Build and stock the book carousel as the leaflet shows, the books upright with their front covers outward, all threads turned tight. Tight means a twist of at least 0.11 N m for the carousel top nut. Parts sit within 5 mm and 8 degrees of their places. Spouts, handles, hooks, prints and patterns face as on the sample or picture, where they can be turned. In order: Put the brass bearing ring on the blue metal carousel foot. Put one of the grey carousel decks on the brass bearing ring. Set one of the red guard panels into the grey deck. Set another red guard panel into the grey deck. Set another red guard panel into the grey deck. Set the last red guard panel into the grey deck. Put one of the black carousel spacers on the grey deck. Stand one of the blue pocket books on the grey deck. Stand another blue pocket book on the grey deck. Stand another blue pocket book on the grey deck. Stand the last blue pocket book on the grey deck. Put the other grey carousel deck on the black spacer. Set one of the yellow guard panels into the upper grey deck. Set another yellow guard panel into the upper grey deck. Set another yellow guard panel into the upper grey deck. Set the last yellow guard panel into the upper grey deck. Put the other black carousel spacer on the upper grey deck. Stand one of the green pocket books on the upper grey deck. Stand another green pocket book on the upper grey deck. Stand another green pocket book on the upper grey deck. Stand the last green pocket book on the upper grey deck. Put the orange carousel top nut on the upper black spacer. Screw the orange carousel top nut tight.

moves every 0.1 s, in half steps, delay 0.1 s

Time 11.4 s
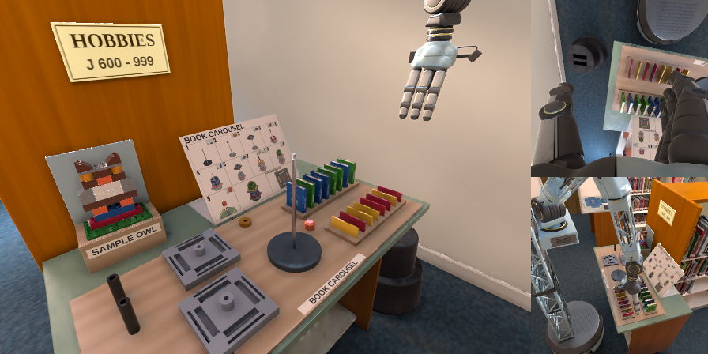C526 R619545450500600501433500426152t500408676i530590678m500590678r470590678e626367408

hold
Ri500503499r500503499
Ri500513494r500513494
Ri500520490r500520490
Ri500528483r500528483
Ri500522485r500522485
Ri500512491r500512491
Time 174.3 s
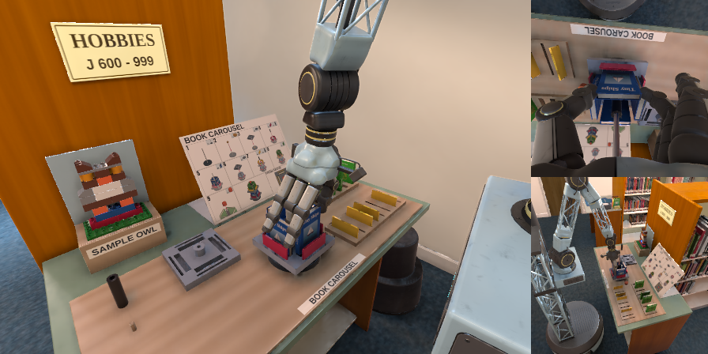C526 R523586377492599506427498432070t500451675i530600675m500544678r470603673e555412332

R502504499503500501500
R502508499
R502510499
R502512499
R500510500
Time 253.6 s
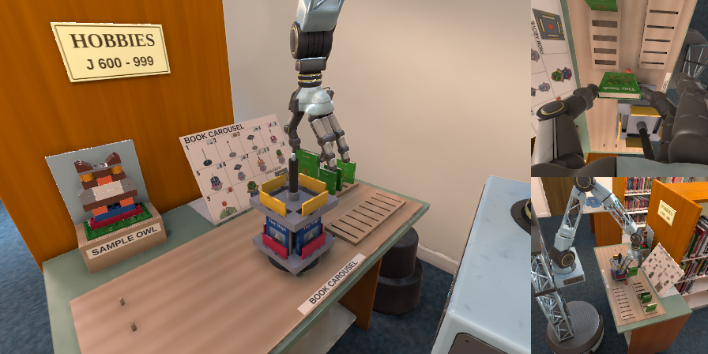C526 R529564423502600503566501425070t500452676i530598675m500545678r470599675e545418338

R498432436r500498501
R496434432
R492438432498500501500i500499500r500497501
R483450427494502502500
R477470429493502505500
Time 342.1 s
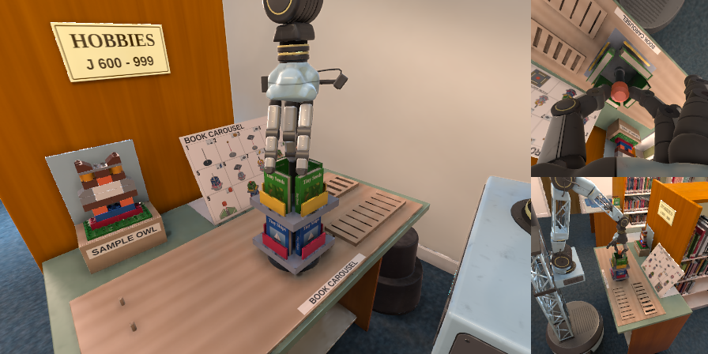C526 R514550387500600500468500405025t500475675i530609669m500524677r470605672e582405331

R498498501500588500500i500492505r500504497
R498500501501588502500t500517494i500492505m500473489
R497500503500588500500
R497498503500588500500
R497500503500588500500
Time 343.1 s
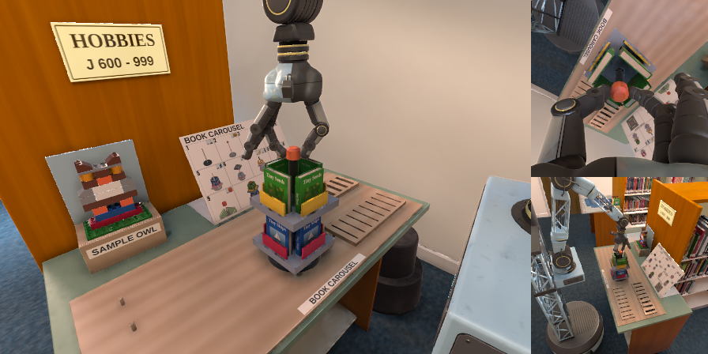C526 R514551387500600500406500533025t500475675i530598675m500523677r470602674e581405330

R500498504502590499500
R500498504502588499500t500516494m500476490r500506496
R500500504500588500500m500476491
R502500504500588500500m500477491
R502500504500588500500
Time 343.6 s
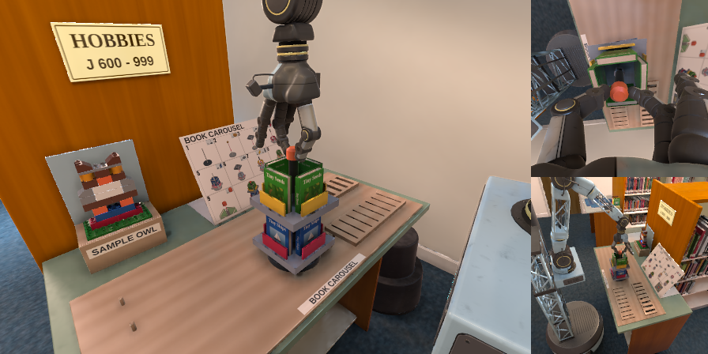C526 R514551387500600500458500591025t500474675i530598675m500523677r470603674e580405329

R502500504502588499500
R502500504502588499500
R502500504500588500500
R502500504500588500500
R503500503500588500500
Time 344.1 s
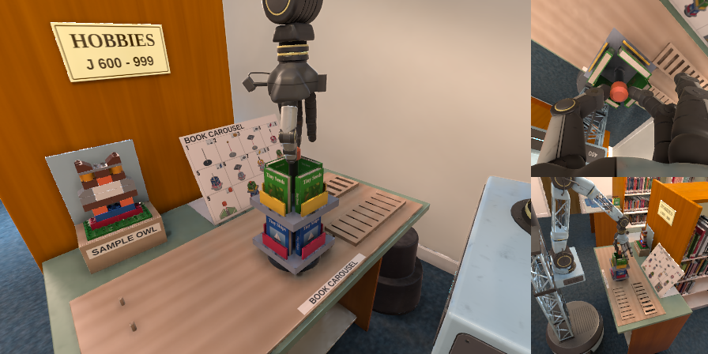C526 R514551388500600500535500594026t500474675i530598675m500522677r470603674e580405329

R503500501502588499500
R503500501502588499500
R501500502500588500500
R501500502500588500500
R501500502500588500500
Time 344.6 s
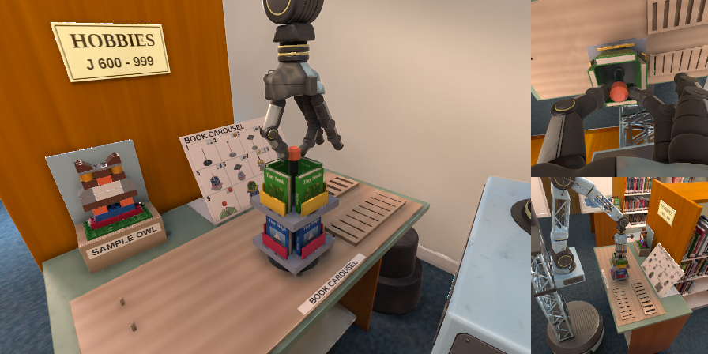C526 R514551388500600500591500541026t500474675i530598675m500522677r470603674e579405328

R503500501500588500500
R500500500500588500500
R500500500500578500500t500510497m500487496r500503498
R500500500500558500500t500501500m500498500r500501500
R500500500500536500500t500499500m500501500
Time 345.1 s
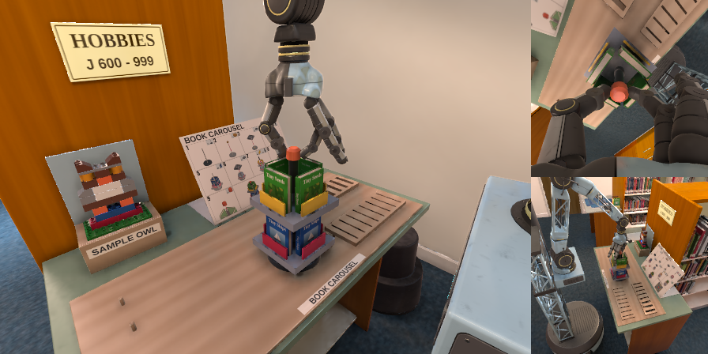C526 R514551388499600500595501469026t500474675i530598675m500523678r470602674e579405327

Rt500499500
Rt500499500
Rt500499500m500500499
R501500502500494500500t500495500i500505497m500505500r500503498
R500500500500478500500t500492500i500515491m500508500r500512492
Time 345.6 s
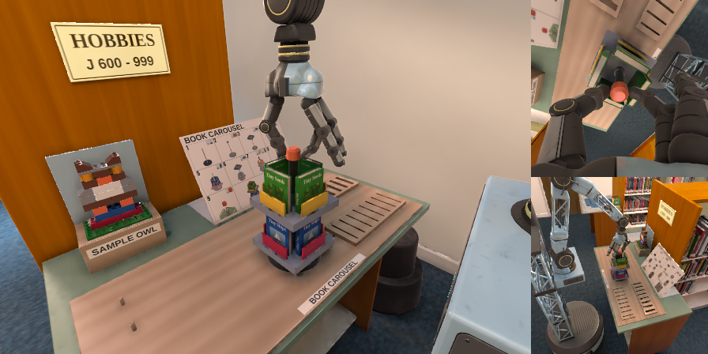C526 R514551388499600500591501459031t500472676i530598675m500525677r470603673e579405327

R500500500500458500500t500494500i500520487r500516488
R500500500500434500500t500497500i500518487m500503500r500515489
R500500500500418500500i500512491r500510492
R501500502500412500500i500508494r500509492
R501500502500412500500r500505496
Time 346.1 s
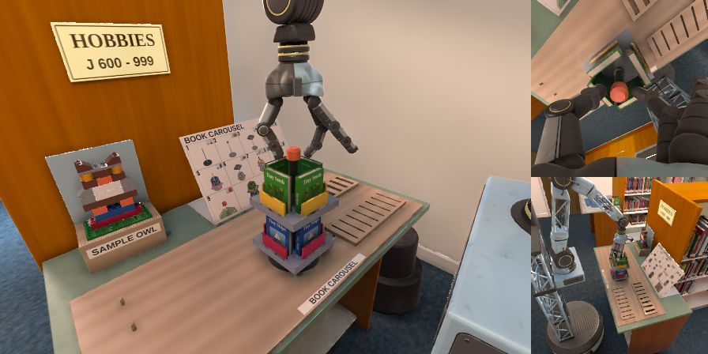C526 R514551388500600500600500509044t500466676i530621660m500532678r470620661e579405328

R500500500500412500500i500502498r500503497
R500500500500412500500
R500498500500412500500
R500498500500412500500i500503497
R500500500500412500500
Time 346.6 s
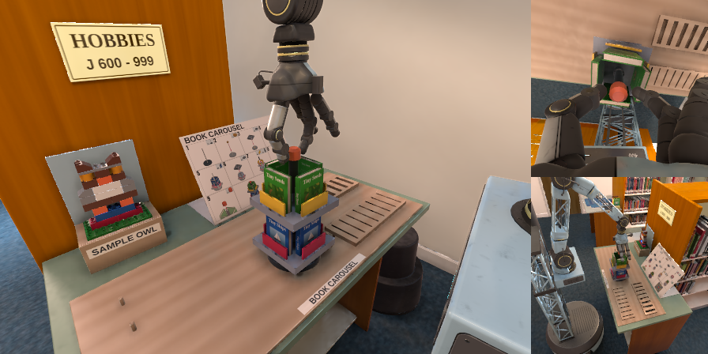C526 R514551388500600500563500578044t500466676i530622659m500532678r470624657e579405328

R500500500498412501500
R501500502498414501500
R500500500500414500500i500504496
R500500500501412502500
R499500498500412500500
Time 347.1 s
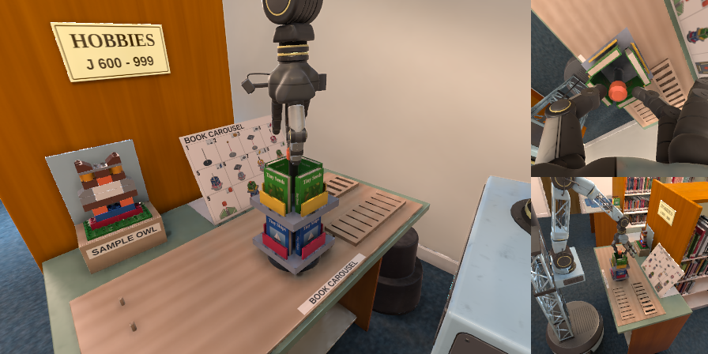C526 R514551388500600500490500599043t500466676i530622659m500532678r470624657e580405329

R500500500500412500500
R498500501500412500500
R500500500498412501500
R500500500500414500500
R500500500500414500500
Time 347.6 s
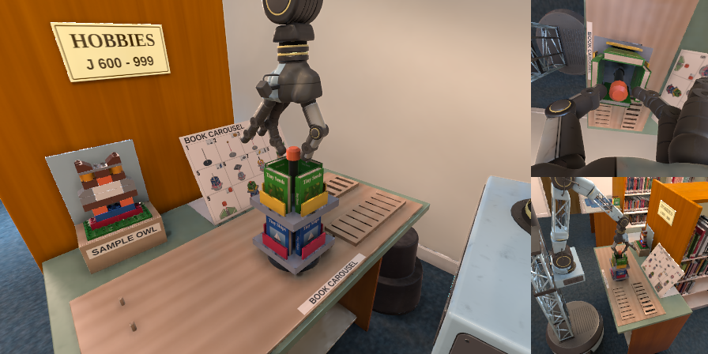C526 R514551388500600500422500562043t500466676i530622659m500532678r470624657e580405330

R500498500500412500500
R500500500500412500500
R500500500500412500500
R499500498500412500500
R500500500500412500500
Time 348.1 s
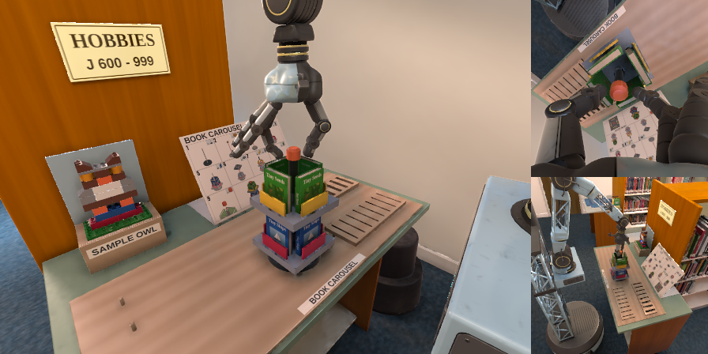C526 R514551388499600500401500488043t500466676i530622659m500532678r470624657e581405330

R502500499500412500500
R502500499500412500500
R502500499500412500500
R500500500499412498500
R500500500499414498500
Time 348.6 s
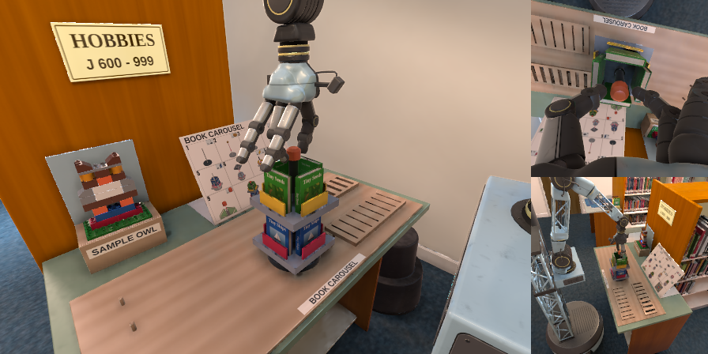C526 R514551387499600500433500426043t500466676i530622659m500532678r470624657e582405330

R500500500500414500500
R502500499500412500500
R503500501500412500500
R500500500500412500500i500502498
R500500500500420500500t500504500m500497500
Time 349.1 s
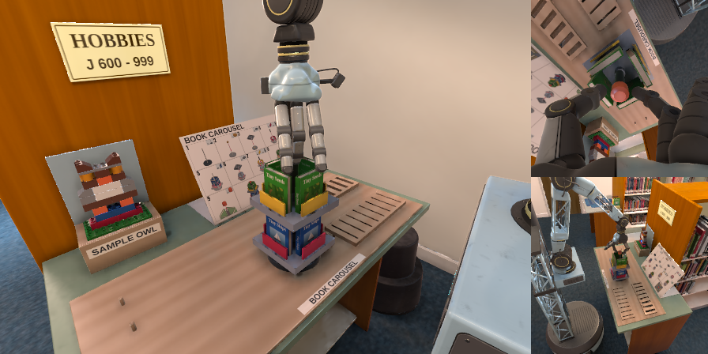C526 R514551387500600500513500401043t500466676i530622659m500532678r470624657e582405331

R500500500500432500500t500507500m500493500
R500500500500454500500t500510500i500503497m500490500
Rt500503499i500503497m500496499r500499501
Rt500509497i500500499m500487496r500494505
Rt500515495i500497502m500477491r500493506
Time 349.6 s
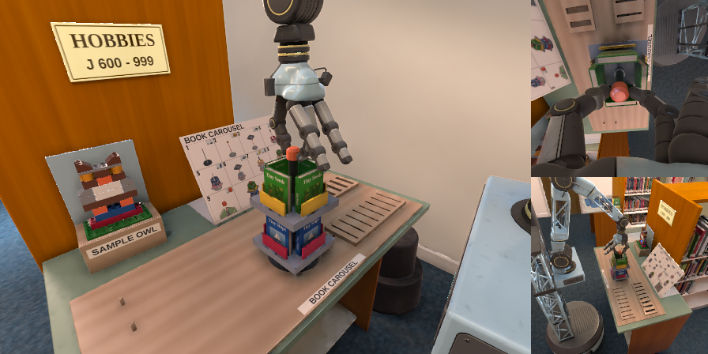C526 R514551387500600501553501415030t500472676i530620661m500525678r470624657e583405331

Rt500518493i500494504m500473489r500492506
R501498502500510500500t500514495i500495504m500479492r500492506
R501498502500524500500t500512496i500497502m500482494r500492506
R500498500500548500500t500510497i500499501m500484495r500492505
R500498500500570500500t500509498i500498501m500486496r500492505
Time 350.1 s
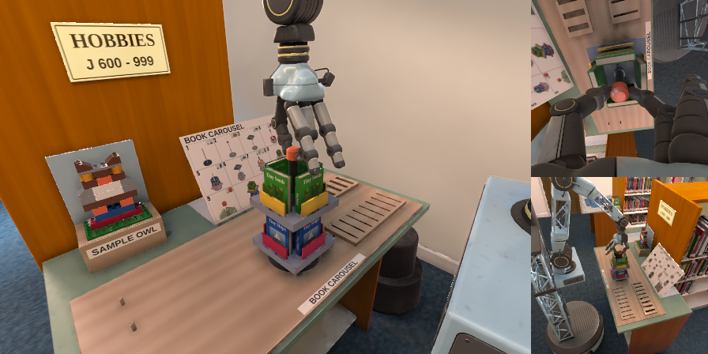C526 R514551387500600500542501409026t500474675i530610669m500523677r470612667e582405331

R500498500500584500500t500508498i500497502m500488496r500492505
R500498500500588500500t500507498r500492505
R498498501500588500500i500497502m500489497r500492505
R498500501500588500500r500493504
R498500501500588500500t500506498
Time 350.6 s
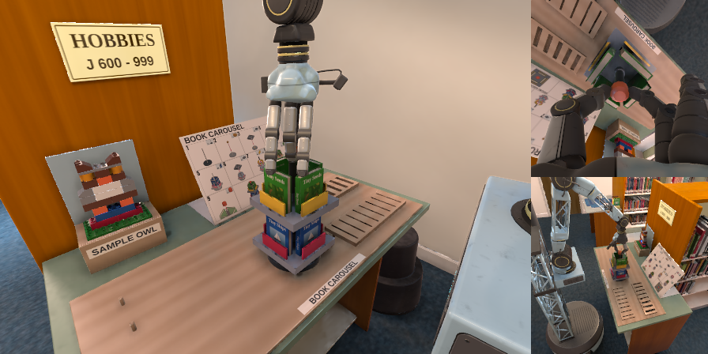C526 R514551387500600500469500405027t500474675i530606671m500524677r470600674e582405331

R498498501500588500500r500498501
R498498501500588500500m500489497r500499500
R499500503502588499500
R499500503502588499500
R499500503500588500500m500490497r500498501
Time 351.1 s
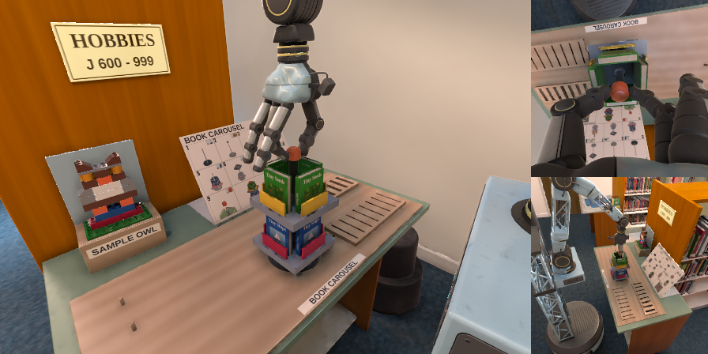C526 R514551387500600500411500455027t500474675i530606672m500524678r470597676e581405330

R499500503500588500500
R499500503500588500500
R499500503502588499500
R500500504502588499500
R500500504500588500500
